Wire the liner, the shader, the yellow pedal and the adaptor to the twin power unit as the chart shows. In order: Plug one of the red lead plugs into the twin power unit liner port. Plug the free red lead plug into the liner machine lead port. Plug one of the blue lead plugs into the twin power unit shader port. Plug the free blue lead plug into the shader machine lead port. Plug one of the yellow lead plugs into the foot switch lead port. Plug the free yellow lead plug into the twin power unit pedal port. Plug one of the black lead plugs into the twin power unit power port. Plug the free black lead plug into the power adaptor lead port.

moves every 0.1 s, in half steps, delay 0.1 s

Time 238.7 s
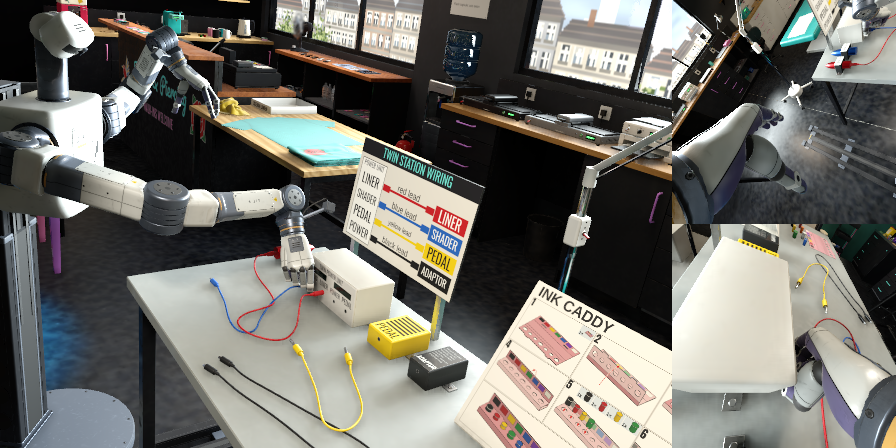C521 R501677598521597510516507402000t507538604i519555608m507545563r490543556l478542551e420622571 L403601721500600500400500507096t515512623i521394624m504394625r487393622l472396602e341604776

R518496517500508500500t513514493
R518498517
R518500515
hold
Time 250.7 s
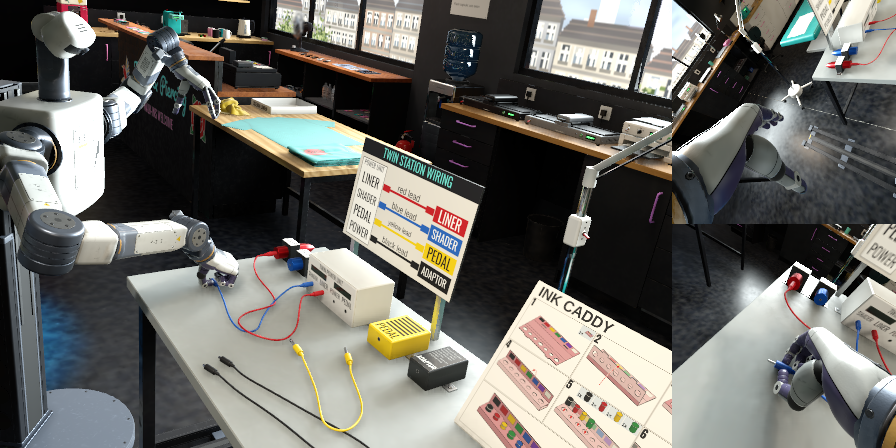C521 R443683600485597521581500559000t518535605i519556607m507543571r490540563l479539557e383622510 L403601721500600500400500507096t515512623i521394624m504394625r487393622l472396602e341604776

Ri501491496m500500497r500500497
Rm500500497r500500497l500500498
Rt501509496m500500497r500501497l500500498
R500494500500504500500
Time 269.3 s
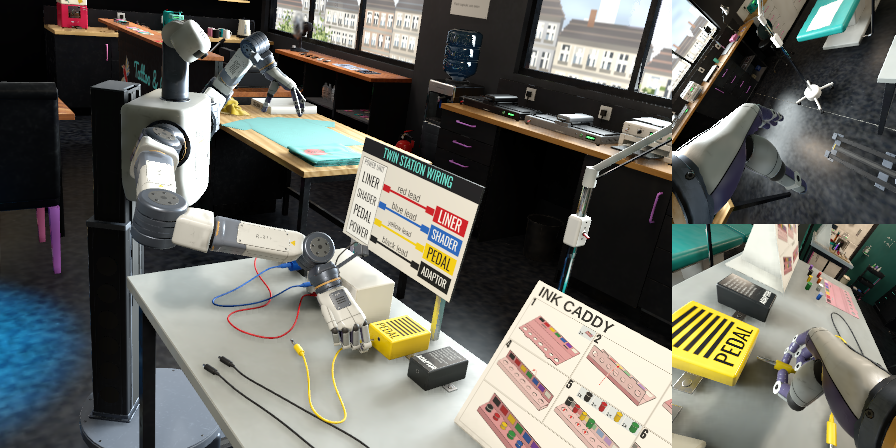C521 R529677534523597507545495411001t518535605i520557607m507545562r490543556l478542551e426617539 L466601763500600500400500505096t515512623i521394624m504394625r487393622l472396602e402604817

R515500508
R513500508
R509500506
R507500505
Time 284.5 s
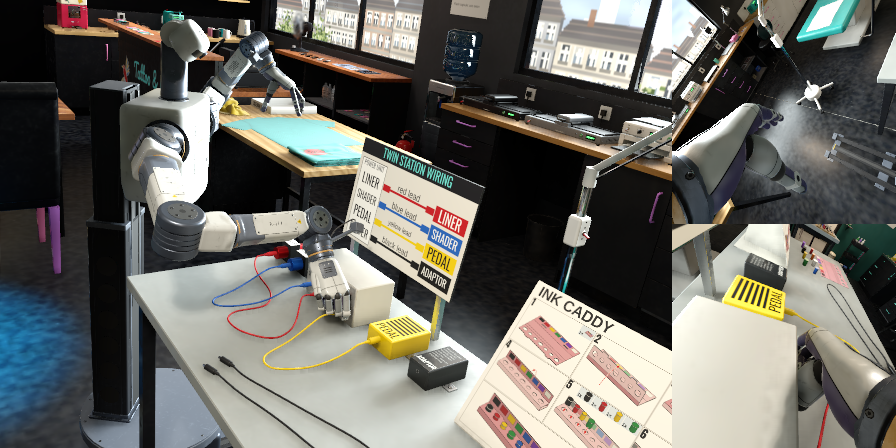C521 R520677567521597509535501406001t514535606i518557608m506545563r490543556l478542551e430622541 L465601763500600500400500505096t515512623i521394624m504394625r487393622l472396602e402604817

R492498497500472500500
R494498499500484500500
R494498499500494500500
hold
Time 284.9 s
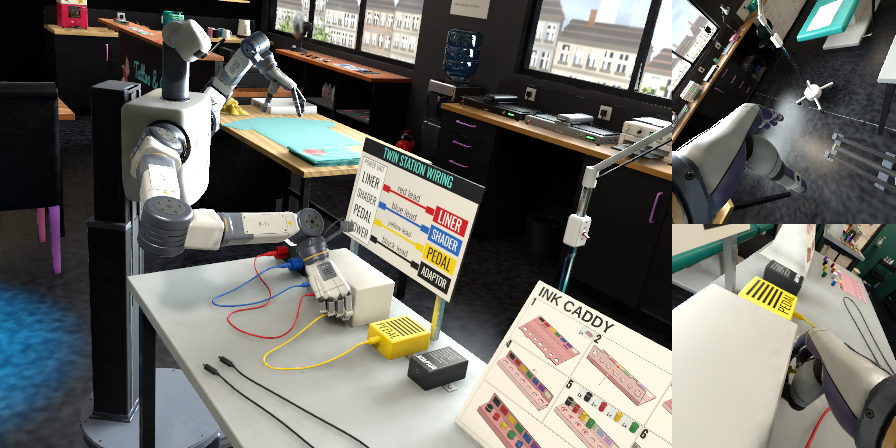C521 R520677566519597512550501413001t517535606i518557608m506545563r490543556l478542551e426621540 L466601763500600500400500505096t515512623i521394624m504394625r487393622l472396602e402604817

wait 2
R496500499t501508495i502491495
R498500498t499500500i500499500
Rt500498500i500502500
R496494497t500496502i499504500
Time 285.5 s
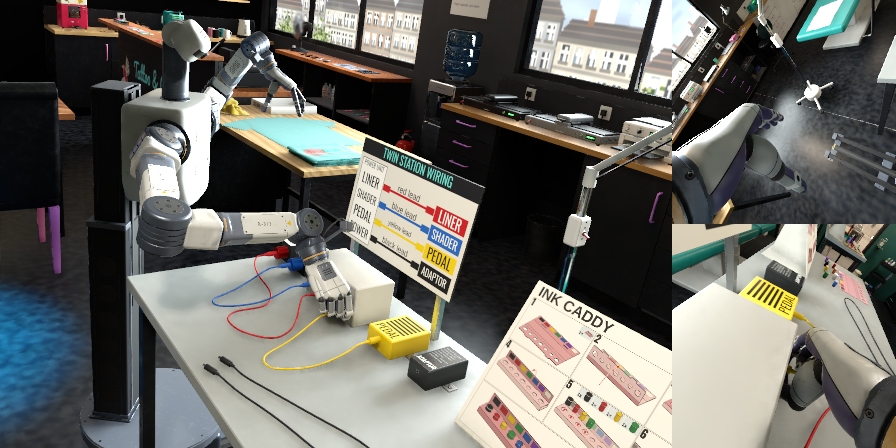C521 R520677566519597512550501413003t517533607i518559609m506545563r490543556l478542551e426621540 L466601763500600500400500505096t515512623i521394624m504394625r487393622l472396602e402603817

R489476492500500500500t500494501i499507499m500499503r500499502l500499501
R484456487500498500500t500494501i499506499m500500506r500496504l501497503
R475456478500486500500t500499499i500503500m500500506r500499505l500499504
R468468471500474500500m500500506r500499503l500499503
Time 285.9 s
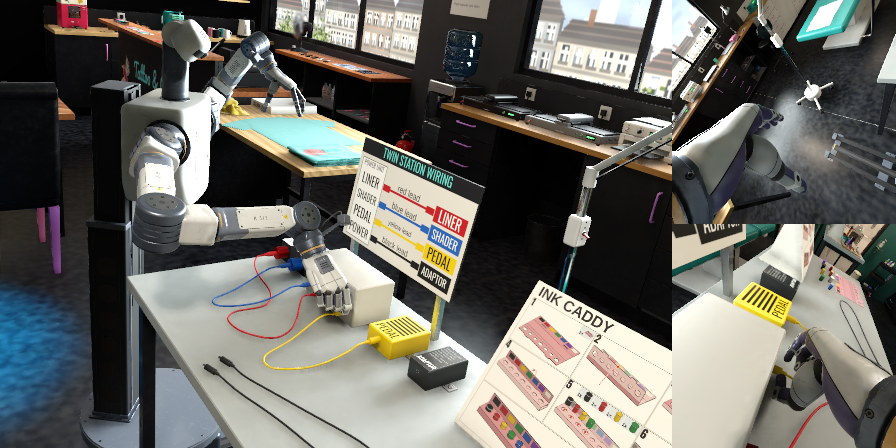C521 R516670564518597513553501415012t517527608i517565608m506544568r490541559l478540554e421617538 L466601763500600500400500505096t515512623i521394624m504394625r487393622l472396602e402604817

R466484462500466500500m500499505r500501504l500501504
R464496458500462500500m500499504
R464502458502460498500r500501503
R466502460502458498500r500500502l500500501
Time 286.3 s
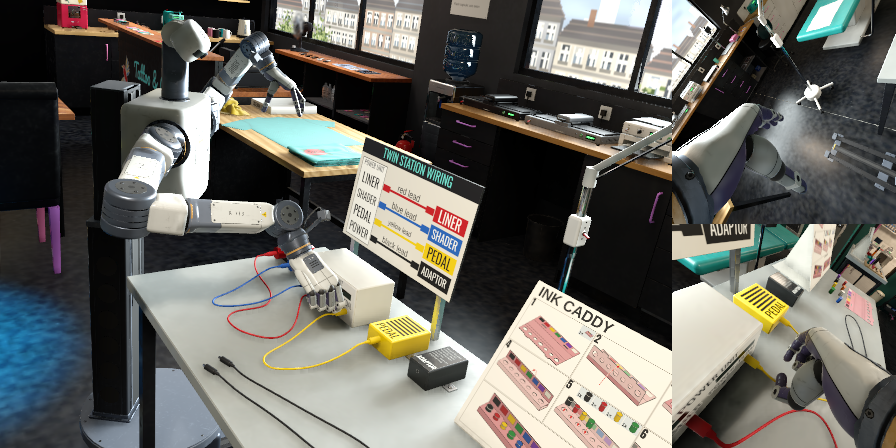C521 R509668556515597517573501432010t517529607i518565608m506543574r490542563l478540558e406610535 L466601763500600500400500505096t515512623i521394624m504394625r487393622l472396602e402604817

R466502460500460500500
R466502460500460500500r500499501
R466502460502458500500r500499501l501499501
R466502458502458500500
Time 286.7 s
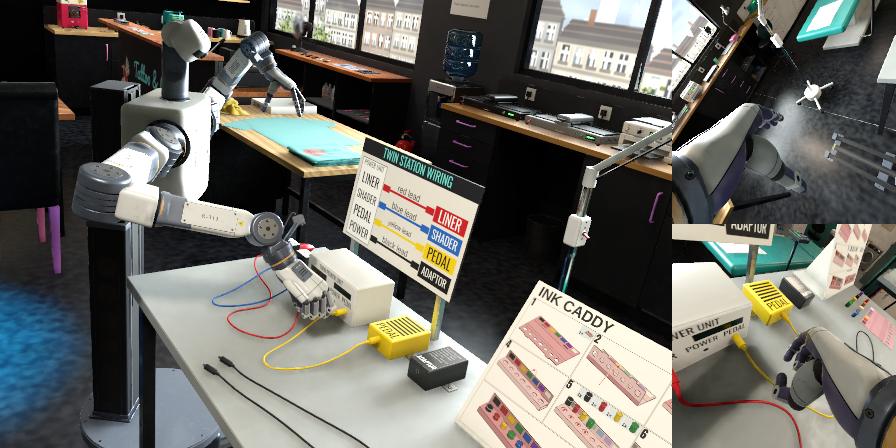C521 R502669548509597522589502455010t517529607i518565608m506543574r490541565l478540558e396604535 L466601763500600500400500505096t515512623i521394624m504394625r487393622l472396602e402604817

R466504458500460500500
R466502460500460498500r500500501l500500501e473494502
R466502460500458498500
R466502460500458498500
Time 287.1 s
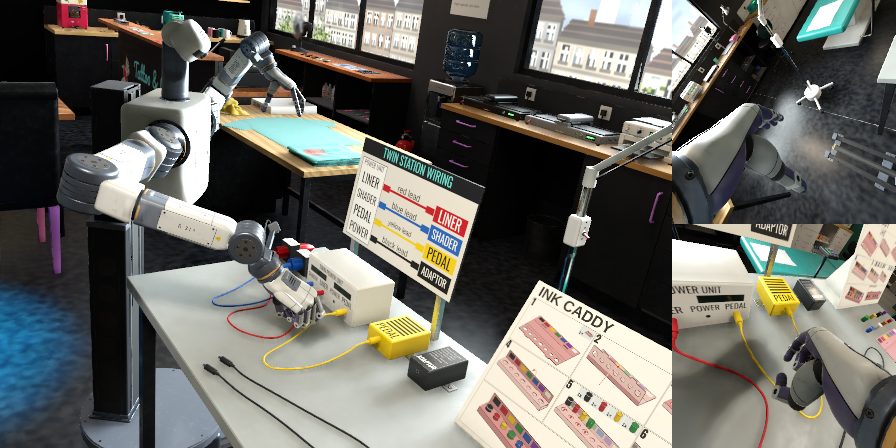C521 R495669540503597524598501482010t517529607i518565608m506543574r490540566l478539560e390602535 L466601763500600500400500505096t515512623i521394624m504394625r487393622l472396602e402603817

R466504460500458500500
R468504462500458500500
R468502462500458500500
R468502462500458500500
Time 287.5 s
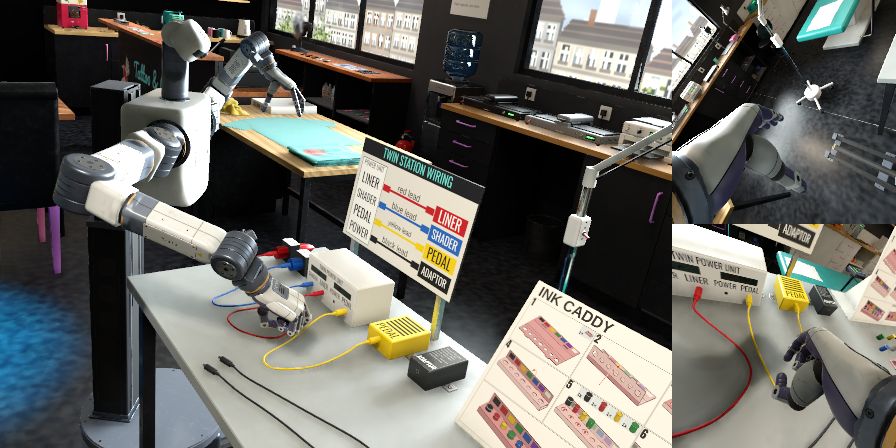C521 R488670532497597524599501511010t517529607i518565608m506543574r490541566l478539560e390602535 L466601763500600500400500505096t515512623i521394624m504394625r487393622l472396602e402603817

R466504462502458500500
R466504462502458500500
R466504460500458500500
R468506462500458500500
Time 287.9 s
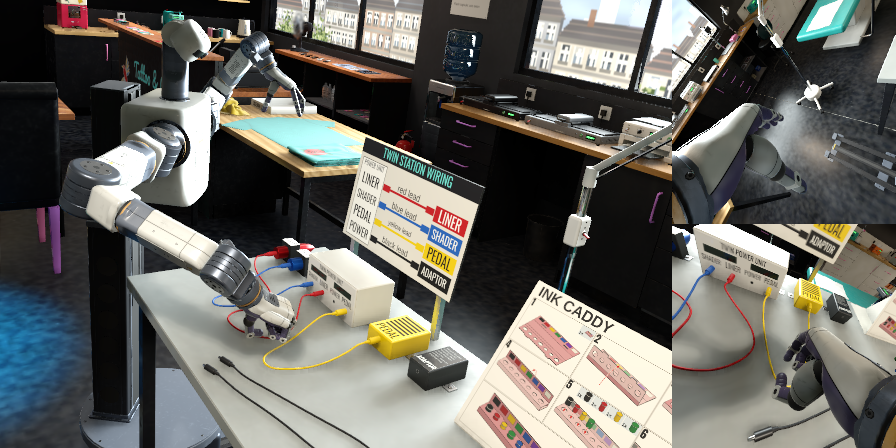C521 R480670524490597523592500539010t517529607i518565608m506543574r490541566l478539560e394604535 L466601763500600500400500505096t515512623i521394624m504394625r487393622l472396602e402603817

R466506462500458502500
R466504462500460502500
R468504462500460502500
R471504467500464500500
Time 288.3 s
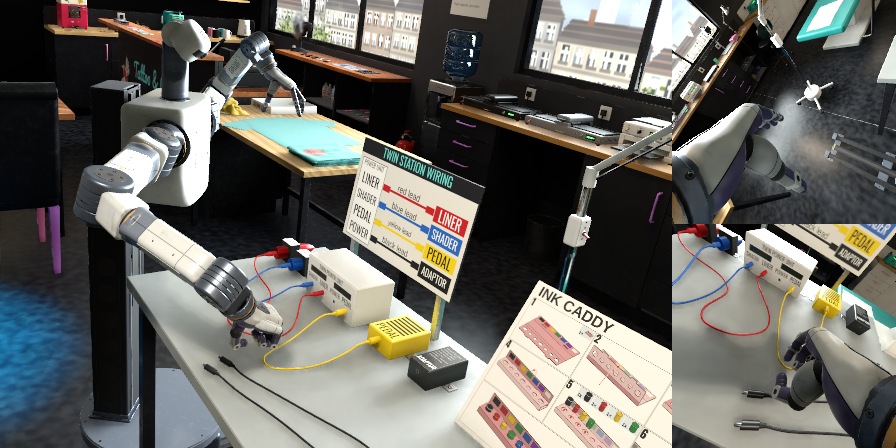C521 R473671516484597519577500564010t517529607i518565608m506543574r490541566l478539560e401607535 L466601763500600500400500505096t515512623i521394624m504394625r487393622l472396602e402603817

R476504472500470500500
R481502479500476502500
R490500488500486502500
hold
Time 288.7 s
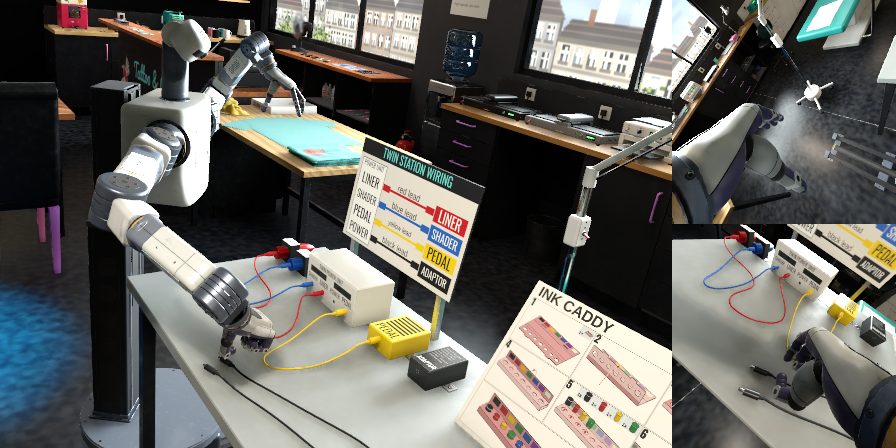C521 R469672512481597516565500576010t517529607i518565608m506543574r490541566l478539560e406610535 L466601763500600500400500505096t515512623i521394624m504394625r487393622l472396602e402603817

hold
hold
R490512511
R481522519500498500500
R474528524500496500500
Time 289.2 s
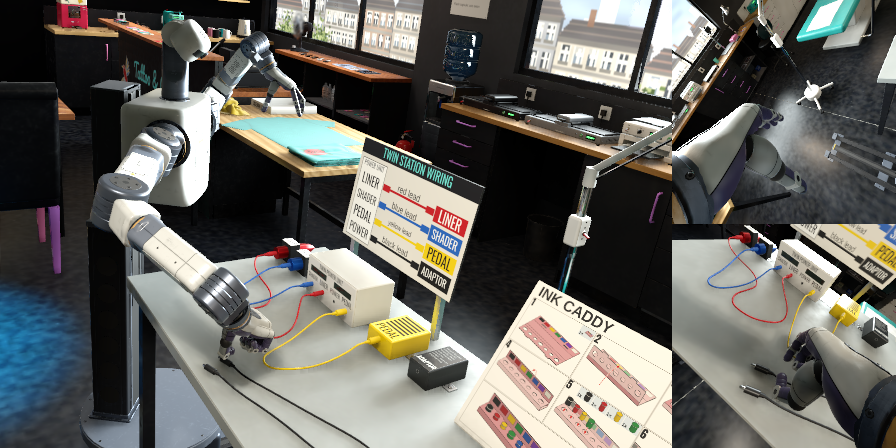C521 R468673513481597516565500576010t517529607i518565608m506543574r490541566l478539560e404609535 L466601763500600500400500505096t515512623i521394624m504394625r487393622l472396602e402603817

R476528524
R483528518502498498500
R490528511
R497528504
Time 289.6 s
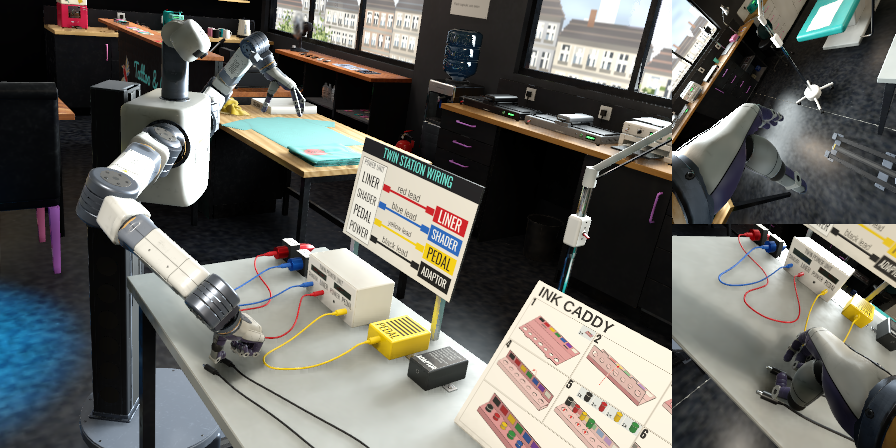C521 R464679517481597516563499578010t517529607i518565608m506543574r490541566l478539560e401608535 L466601763500600500400500505096t515512623i521394624m504394625r487393622l472396602e402603817

R500524502t500505500i500495500
R500516500
Ri500494500
Ri501494500
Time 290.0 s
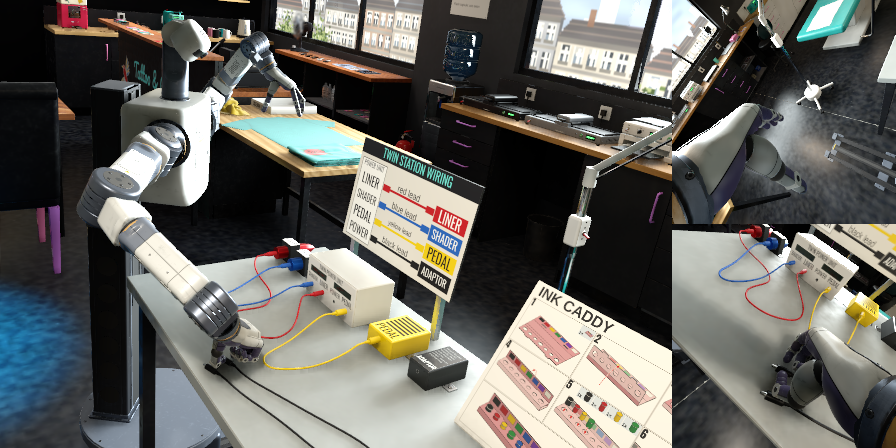C521 R464682518481597516563500578003t518534606i518561608m506543574r490541566l478539560e401609535 L466602763500600500400500505096t515512623i521394624m504394625r487393622l472396602e402603817

Rt500501500i501494500
Rt499498499i500498499
Rt500502498i501496497m500500498r500500498l501500498
Rt501507496i501493495m500500497r500500497
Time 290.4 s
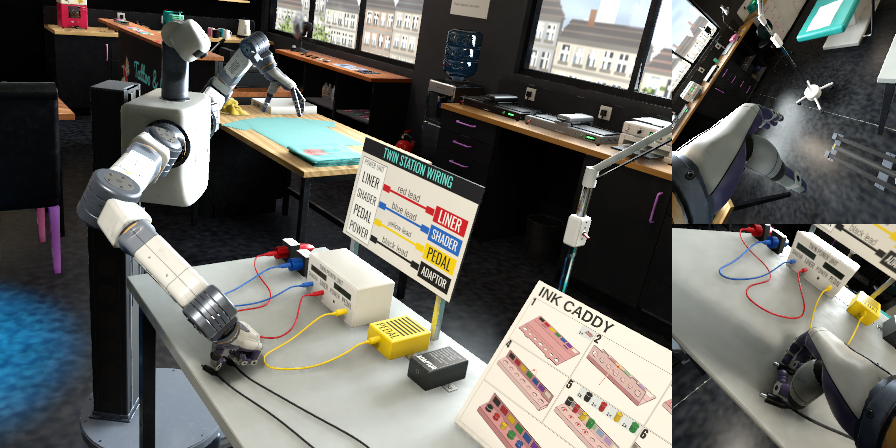C521 R464683518481597516563499578002t517533606i518557608m506543574r490541566l478539560e401609535 L466601763500600500400500505096t515512623i521394624m504394625r487393622l472396602e402603817

Rt501505497i501496497m500500497r500500497l501500497
Rt501504499i501497499m500500497r500500497
Rm500500497r500500497l500500498
Rt500503499i500496499m500500497r500500497l500500498
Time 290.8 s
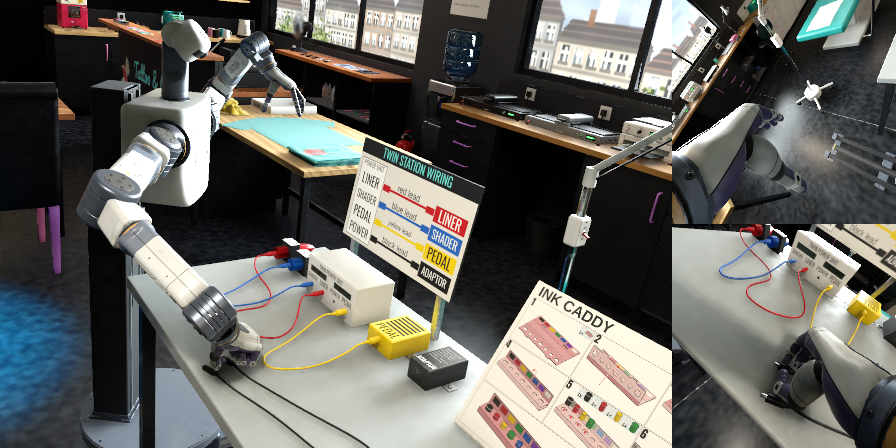C521 R463683517481597516563499578000t518535605i519557607m506543570r490540563l479539557e401609535 L466601763500600500400500505096t515512623i521394624m504394625r487393622l472396602e402603817

Rm500500497r500500497l500500498
hold
Rm500500497r500501497l500501498
hold
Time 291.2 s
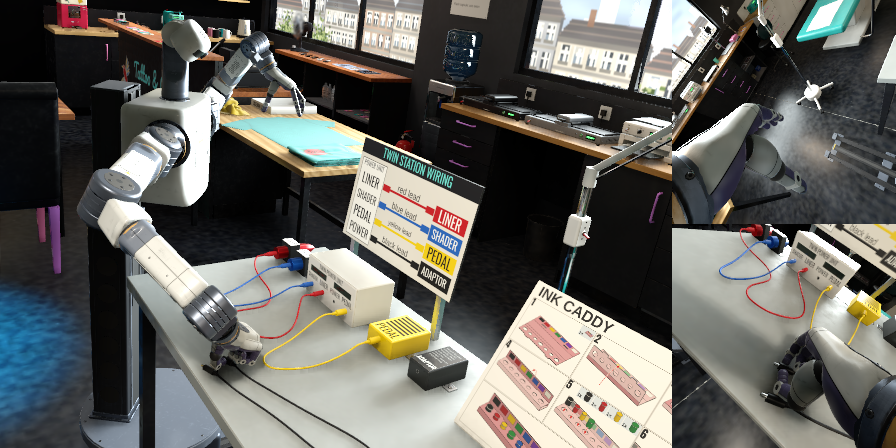C521 R464683518481597516563499578000t518534606i519557608m506543567r490540560l479540554e401609535 L466601763500600500400500505096t515512623i521394624m504394625r487393622l472396602e402603817

R500494500500504500500
R500482498500512500500m500501498r500501498l500501498
R503472505500522500500
R508468513498530500500
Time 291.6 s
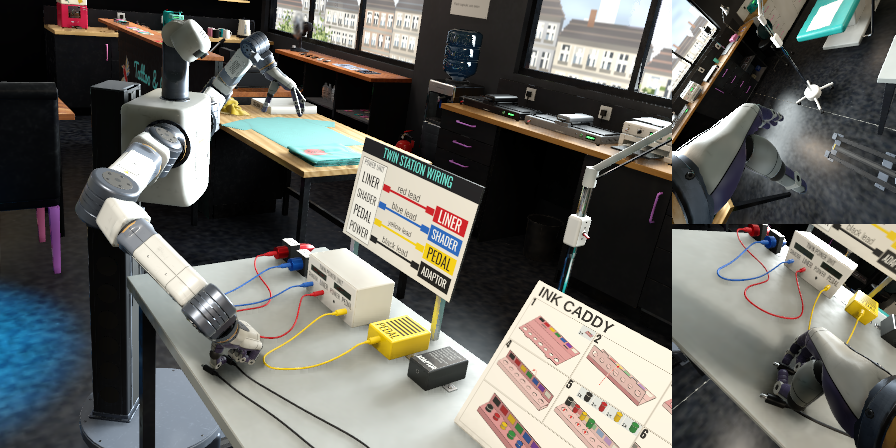C521 R464681517482597517567499574001t518534606i518557608m506544563r490542557l478541552e398607535 L466601763500600500400500505096t515512623i521394624m504394625r487393622l472396602e402603817

R516474525500534500500
R523480532500538500500
R528486539500540502500
R530486541500542502500m500501500r499501500
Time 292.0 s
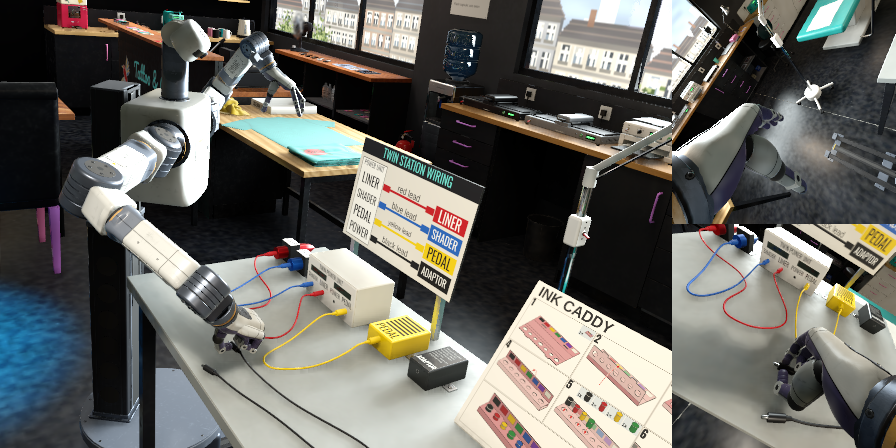C521 R468676523486597521583500555001t518535606i518557608m506544563r490542556l478541551e390602535 L466601763500600500400500505096t515512623i521394624m504394625r487393622l472396602e402603817

R530486541500540500500
R528486541500540498500t501504498i501495497e467486507
R528486541500540498500t501503499i501496498
R530486541500542500500
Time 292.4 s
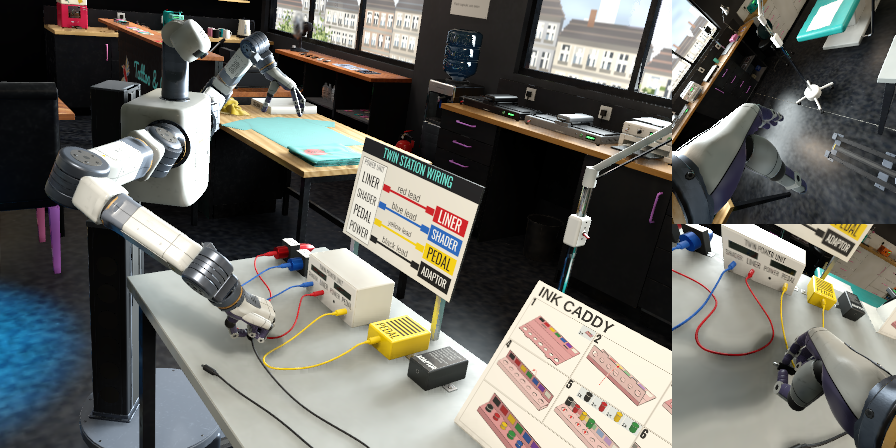C521 R474673532492597524596501529001t518535606i519557608m506545563r490543556l478541551e384599537 L466601763500600500400500505096t515512623i521394624m504394625r487393622l472396602e402604817

R528488541500540502500
R530488541500540500500t500504498
R530488541498542500500
R528490541500540500500
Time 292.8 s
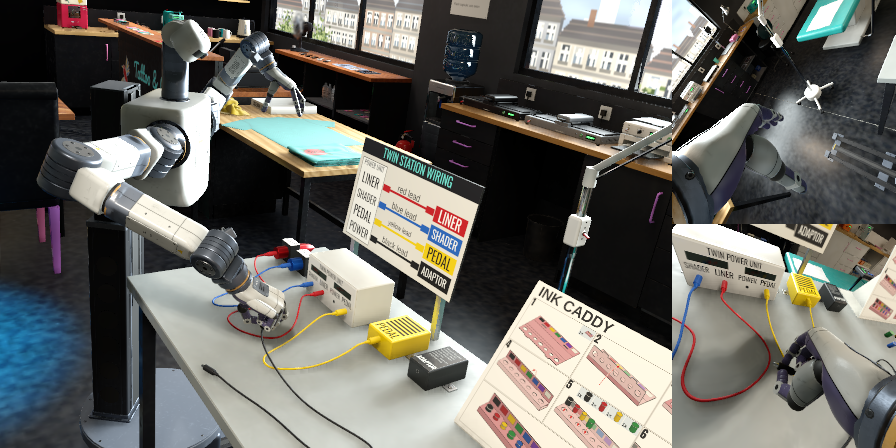C521 R480671540498597525600501501001t518534606i519557608m506545563r490543556l478541551e382594538 L466601763500600500400500505096t515512623i521394624m504394625r487393622l472396602e402604817

R530494543500540500500
R530498543502542500500
R529502545502542500500t501504498
R530502543502542500500t501505498i501495497
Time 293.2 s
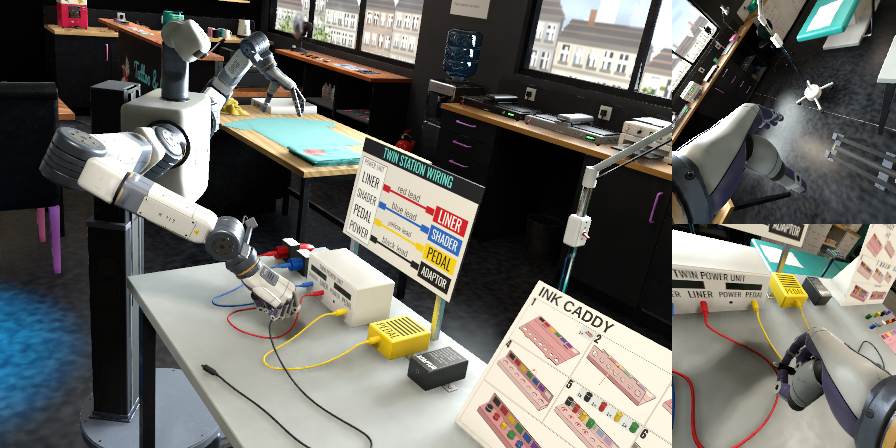C521 R486670549505597524596502473001t518535606i519557608m506545563r490543556l478541551e386590538 L466601763500600500400500505096t515512623i521394624m504394625r487393622l472396602e402604817

R532502542500542500500t501506498i501494497
R532502540500542500500t501507497i501493496
R532502542500542500500t501508496i501492496
R532502542500542500500t501509495i501491495
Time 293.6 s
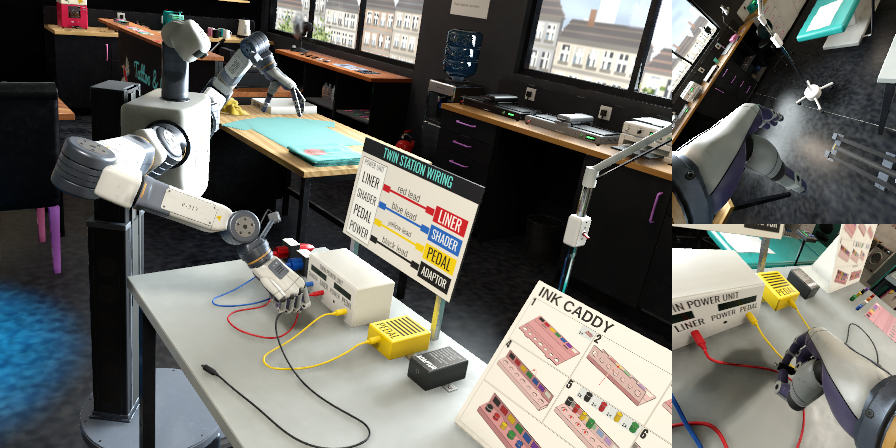C521 R493670557511597523584503447001t518535606i519556607m506545563r490543556l478541551e392598536 L466601763500600500400500505096t515512623i521394624m504394625r487393622l472396602e402604817

R530502543500542500500
R530502543500542502500t501510496i502490495
R530504541500538502500
R528508539500534502500
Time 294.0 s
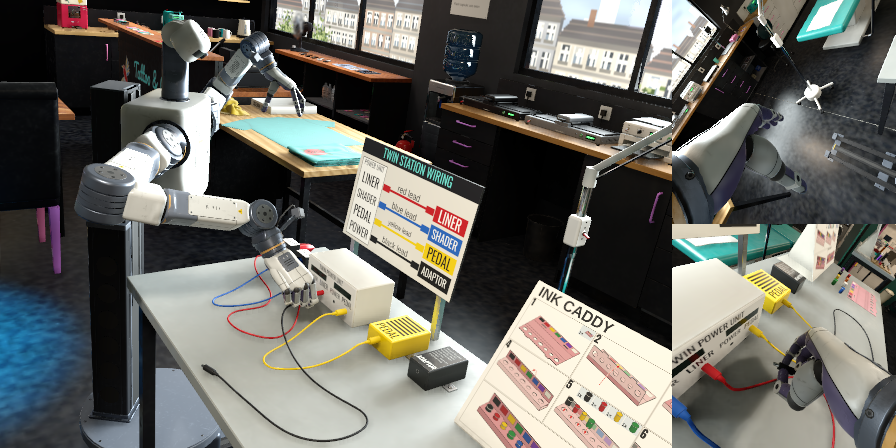C521 R499670566517597518565503424000t518535606i519556608m506545563r490543556l478541551e405611535 L466601763500600500400500505096t515512623i521394624m504394625r487393622l472396602e402604817

R525516532500526500500t502508497i502492496r500501499
R523528524t501507497i501493496
R516530515500504500500t501504498i500495498
R509518506
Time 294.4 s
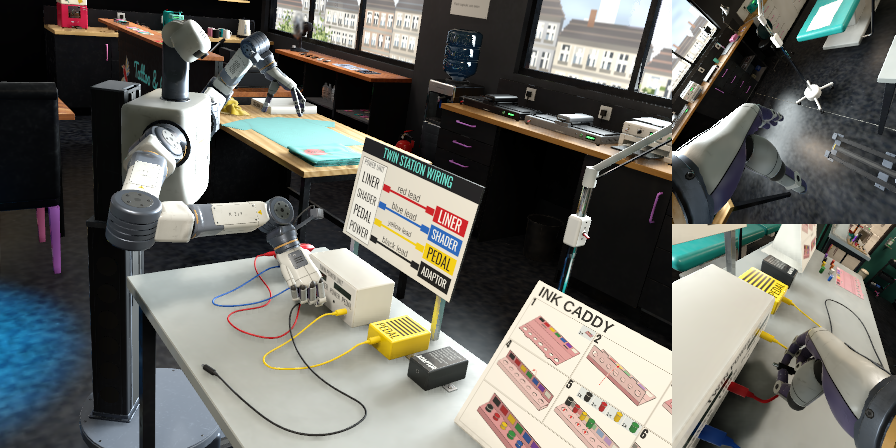C521 R504674572519597516554503416001t518535606i519556608m506545563r490543556l478541551e414620537 L466601763500600500400500505096t515512623i521394624m504394625r487393622l472396602e402604817

hold
R500500500i501495497
hold
R502500500
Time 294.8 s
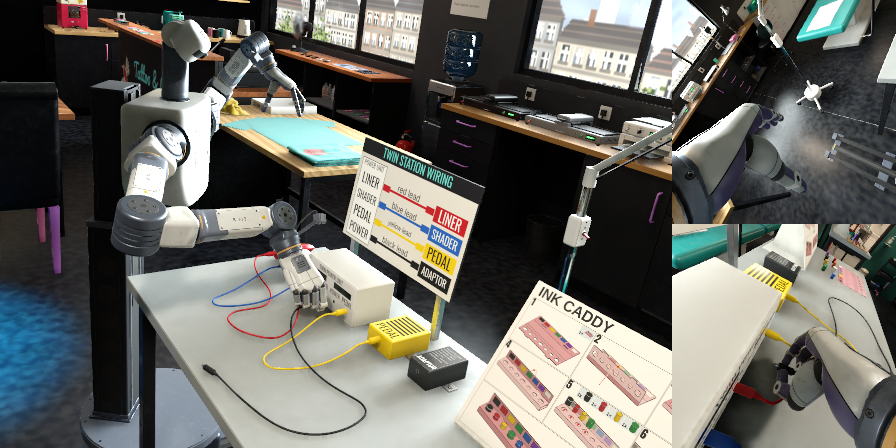C521 R505676572519597516553503415001t518535606i518556608m506545563r490543556l478541551e415621537 L466601763500600500400500505096t515512623i521394624m504394625r487393622l472396602e402604817

R511502506500504502500e519506505
R520502511500510502500
R526504516498512502500
R524504516498510500500
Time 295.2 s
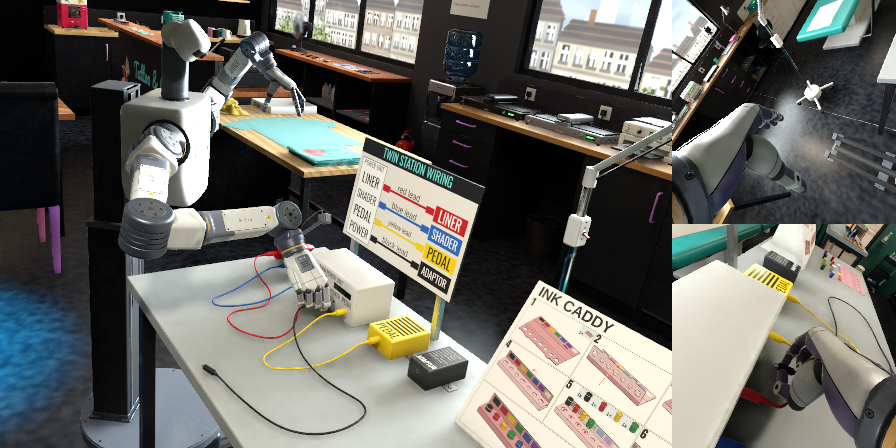C521 R508676574519597514549503413001t518535606i518556608m506545563r490543556l478541551e420624539 L466601763500600500400500505096t515512623i521394624m504394625r487393622l472396602e402603817

R520502513
R517500511500502500500
R513500508
R511500508
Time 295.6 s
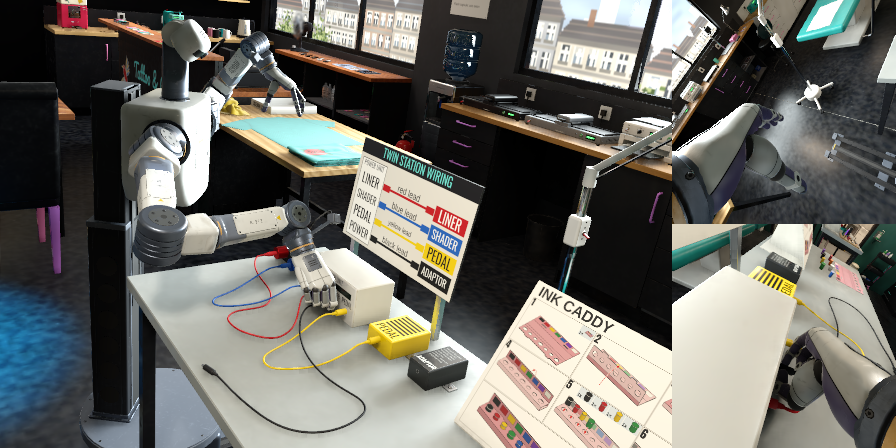C521 R512676576519597514547503412001t518535606i518556608m506545563r490543556l478541551e425627541 L466601763500600500400500505096t515512623i521394624m504394625r487393622l472396602e402603817

R508500503
hold
Rt502506498i501494497
Rt502507497i501493496
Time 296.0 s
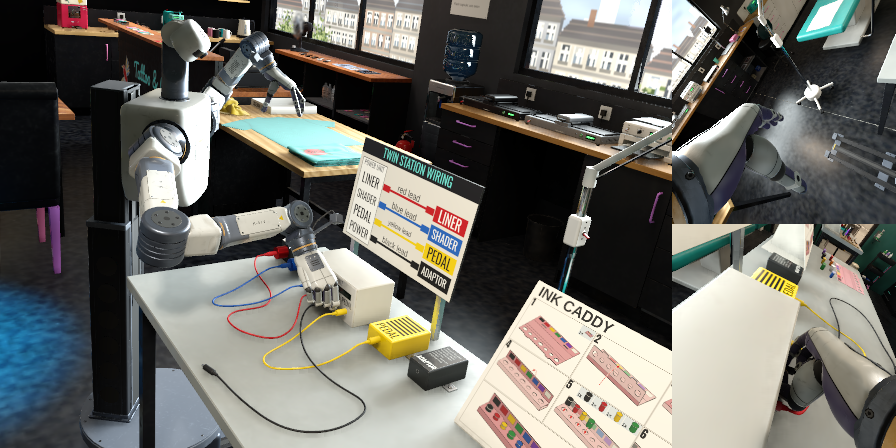C521 R513677576519597513547503412001t518535606i519556608m506545563r490543556l478541551e426627541 L466601763500600500400500505096t515512623i521394624m504394625r487393622l472396602e402603817

Rt502508497
R496500499t502509496i502491495
R487502492t502510495i502490494
R479506482500496500500t502509496i502492495
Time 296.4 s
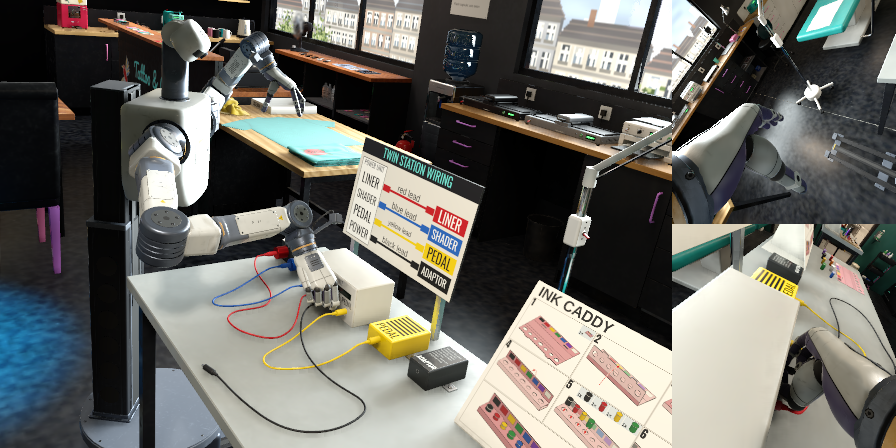C521 R512677576520597513547503412001t518535606i519556608m506545563r490543556l478541551e424627541 L466601763500600500400500505096t515512623i521394624m504394625r487393622l472396602e402603817

R472512475498492498500t501505498i501495497
R470516475496490497500t501504499i501496498
R475518478496490497500
R484520483498492498500
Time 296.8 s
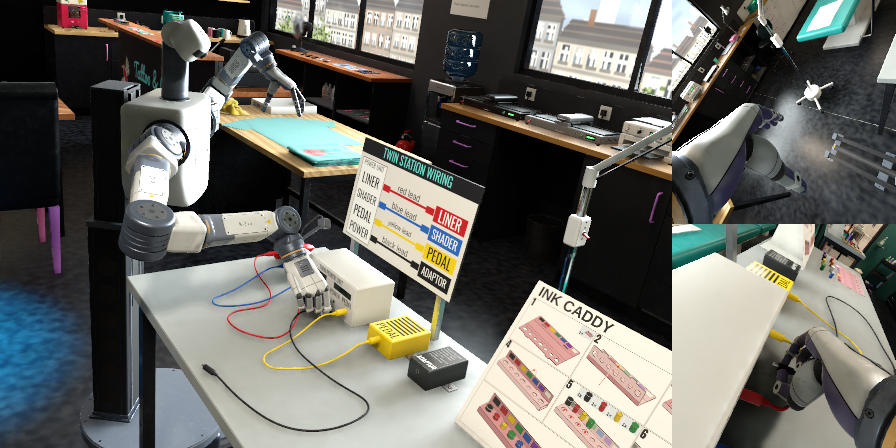C521 R507679572520597513551501414001t518534606i519556608m506545563r490543556l478541551e418623538 L466601763500600500400500505096t515512623i521394624m504394625r487393622l472396602e402603817

R491520492t500505497i501494497
R496514497t500504498i501496498m500500501r500499501l500500501
Rt499500499i499501499m500499505r500498504l501499503
Rt500496500i499507500m500500506r500498507l501498507
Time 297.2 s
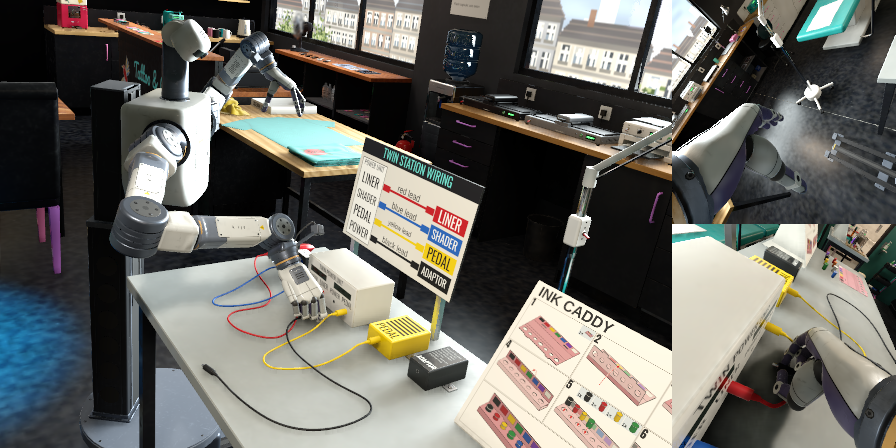C521 R505682570521597513554500416001t518534606i519557608m506545565r490542557l478541552e415622537 L466601763500600500400500505096t515512623i521394624m504394625r487393622l472396602e402603817

R500502500t500495501i499508500m500498508r500498508l500499505
Rt500495501i499508500m500498505l500499503
Rt500498500m500499505l500500502
Ri499504499r500500502
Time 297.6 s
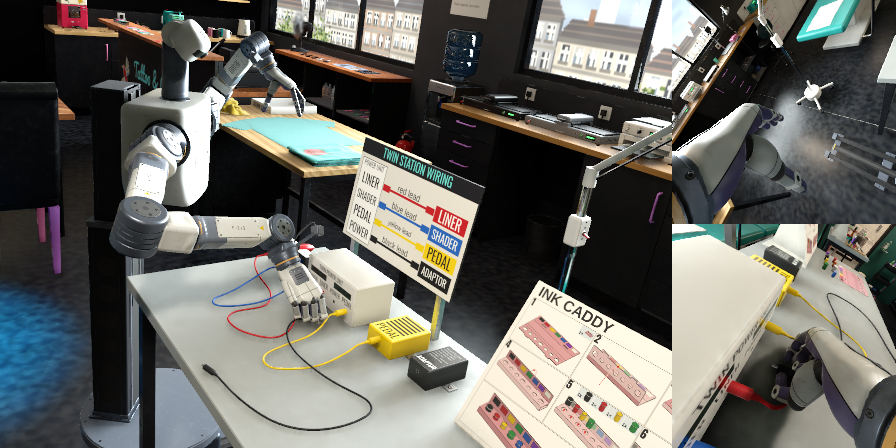C521 R505683570521597513554500416010t518529607i518565608m506543573r490540565l478539558e415622537 L466601763500600500400500505096t515512623i521394624m504394625r487393622l472396602e402603817

Rr500500501
Rl501500501
R498498498i500500501
R495498495i500499501
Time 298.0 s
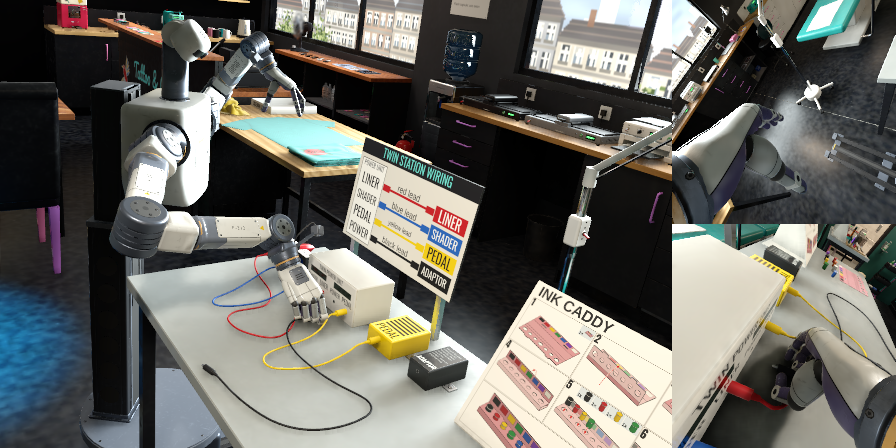C521 R505682570521597513554500416011t518529606i517567607m506543574r490540566l479539559e415622537 L466601763500600500400500505096t515512623i521394624m504394625r487393622l472396602e402603817

R493500495
R492500497i500499500
Rt499500500i500499500
R498500498i500499500
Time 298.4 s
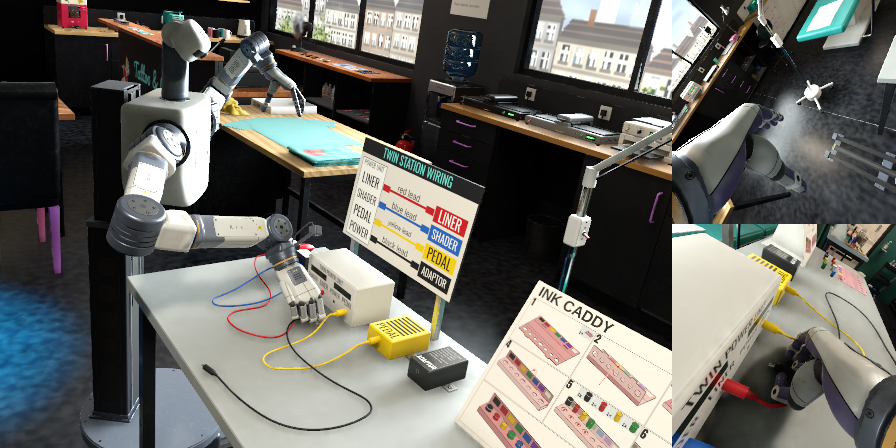C521 R504682569521597513554500416010t518529606i517566608m506543574r490540566l479539559e413621537 L466601763500600500400500505096t515512623i521394624m504394625r487393622l472396602e402603817

Ri500499500
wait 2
R500502502t500505500i501495500
R499504504
Ri501495500
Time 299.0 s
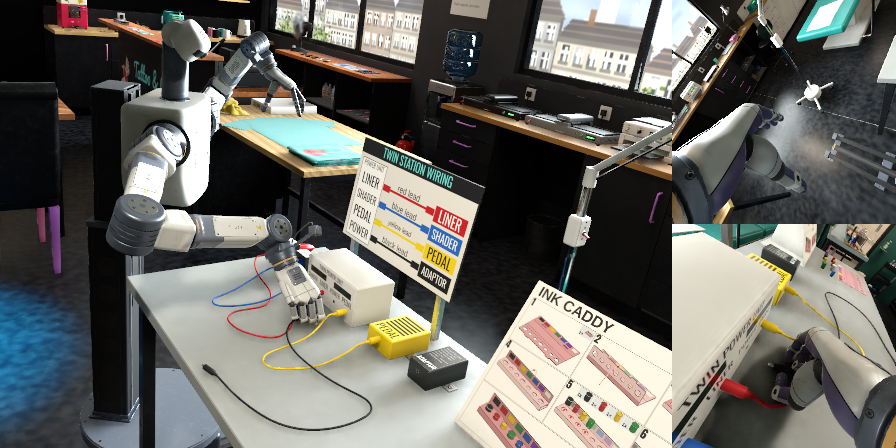C521 R504683569521597513553500415007t517531607i518563608m506543574r490540566l479539559e413621537 L466601763500600500400500505096t515512623i521394624m504394625r487393622l472396602e402603817

Ri500495500
Rt500501500i500495500
Ri500497500
Rt500502498i501496498m500500499r500500499
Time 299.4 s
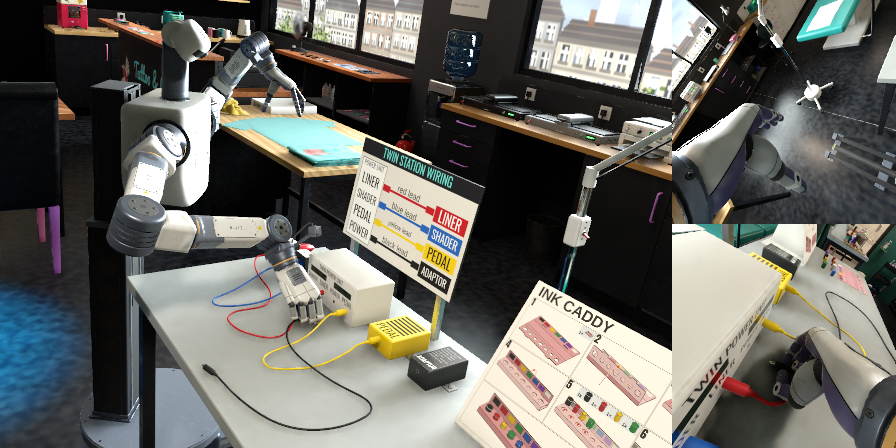C521 R504683570521597513553500415002t518534607i518558609m506543574r490540566l479539559e413621537 L466601763500600500400500505096t515512623i521394624m504394625r487393622l472396602e402603817

Rt501507496i502492495m500500497r500500497l500500498
Rt501510495i502489494
Rm500500497r500500497l501500497
Rm500500497r500500497
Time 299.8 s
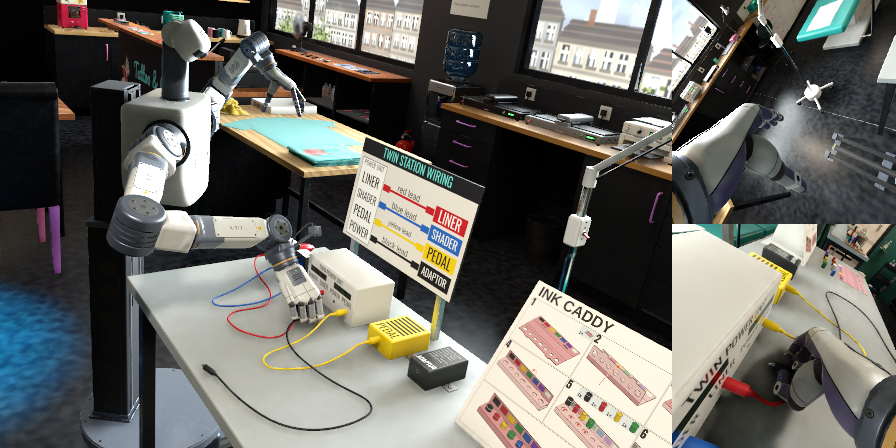C521 R504683570521597513554500416000t518534606i519556607m507543571r490540563l479540557e413621537 L466601763500600500400500505096t515512623i521394624m504394625r487393622l472396602e402603817

R500492500t501510495m500500497l501501498
R502476502m500500497r500500497l500500498
R503466505502500502500i502490495m500500497l500500498
R505468509503500505500m500500497r500501497l500500498
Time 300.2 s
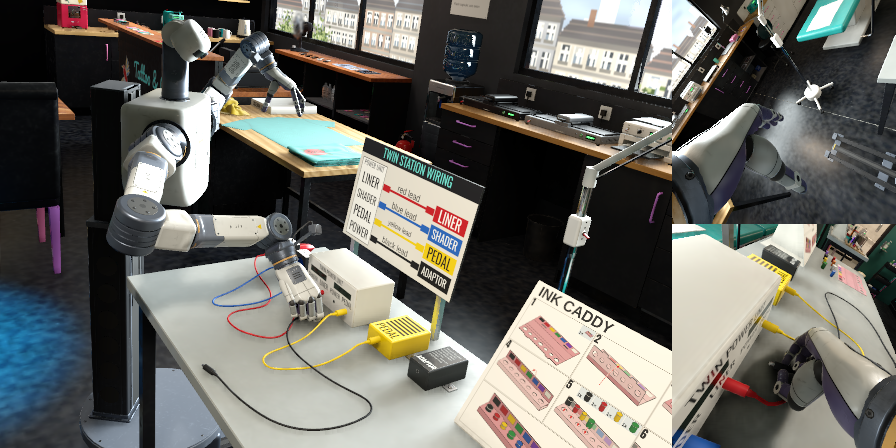C521 R504680570521597513553500416000t518535606i519556608m507543568r490540560l479540554e414620537 L466601763500600500400500505096t515512623i521394624m504394625r487393622l472396602e402603817

R504478511503500505500
Rt501510495m500501497r500501498l500501498
hold
R500500500
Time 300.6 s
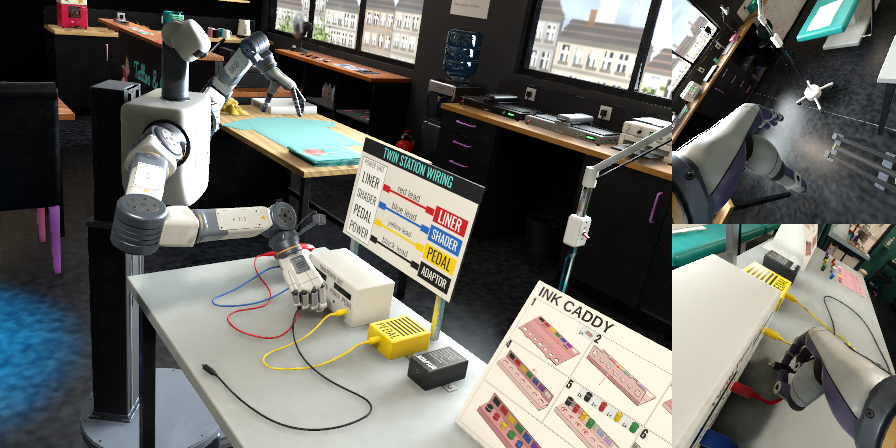C521 R505676571518597515553503415000t518535606i519556608m507544564r490541558l479541552e415620537 L466601763500600500400500505096t515512623i521394624m504394625r487393622l472396602e402603817

Rm500501499r500501499l500501499
hold
R506500503500504500500
R511502508500508500500r499501499
R515502510500510500500
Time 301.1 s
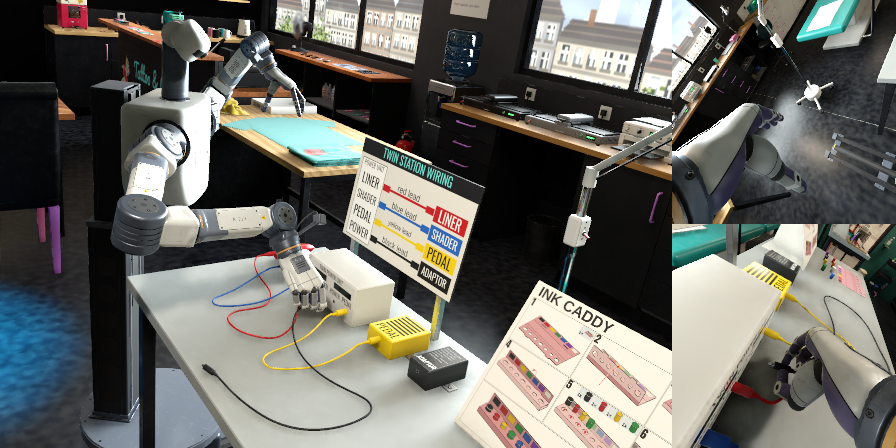C521 R505676572519597515552503415001t518535606i519556608m507545563r490542556l478542551e416622537 L466601763500600500400500505096t515512623i521394624m504394625r487393622l472396602e402603817

R517502509500512500500
R515500508500512500500
R515500510500510500500
R515500510
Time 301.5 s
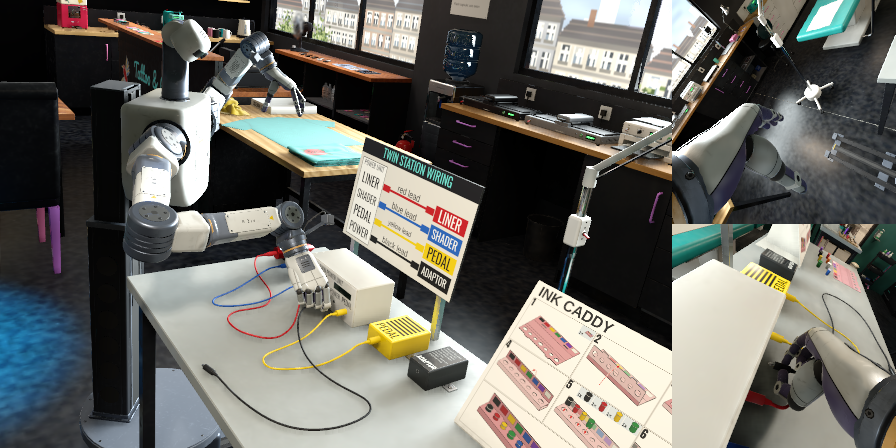C521 R508676574520597513545503411001t518535606i519556608m507545563r490542556l478542551e422626539 L466601763500600500400500505096t515512623i521394624m504394625r487393622l472396602e402603817

R515502510
R513502508
R511500506
hold
